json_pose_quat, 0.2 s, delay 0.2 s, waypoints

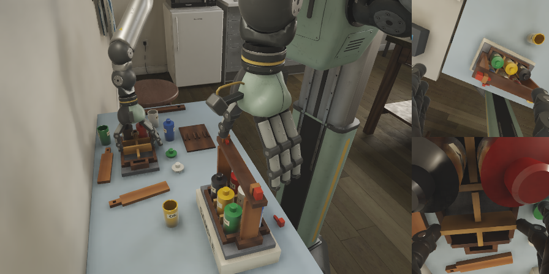R 508 -269 62, 3 24 -97, -97 25 4, 93, tips 0 -58 145, 23 77 145, 0 52 147, -23 78 145. L 455 264 365, 0 0 -100, 9 -100 0, 126, tips 0 76 145, 23 -74 147, 0 -74 147, -23 -74 147. Base. Camera 717 552 657, -42 -71 -57, -86 51 0
{"right": {"position": [0.508, -0.269, 0.062], "rotation": [0.083, -0.605, 0.787, 0.086], "gripper": 0.093, "thumb": [0.000, -0.058, 0.145], "index": [0.023, 0.077, 0.145], "middle": [0.000, 0.052, 0.147], "ring": [-0.023, 0.078, 0.145]}, "left": {"position": [0.455, 0.264, 0.365], "rotation": [0.002, -0.999, -0.043, -0.002], "gripper": 0.126, "thumb": [0.000, 0.076, 0.145], "index": [0.023, -0.074, 0.147], "middle": [0.000, -0.074, 0.147], "ring": [-0.023, -0.074, 0.147]}, "base": [0.000, 0.000, 0.000]}

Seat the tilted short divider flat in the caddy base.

{"right": {"position": [0.508, -0.270, 0.051], "rotation": [0.082, -0.605, 0.788, 0.081], "gripper": 0.078, "thumb": [0.000, -0.031, 0.144], "index": [0.023, 0.078, 0.145], "middle": [0.000, 0.012, 0.141]}, "left": {"position": [0.455, 0.264, 0.364], "rotation": [0.002, -0.999, -0.040, -0.002]}, "base": [0.000, -0.001, 0.000]}
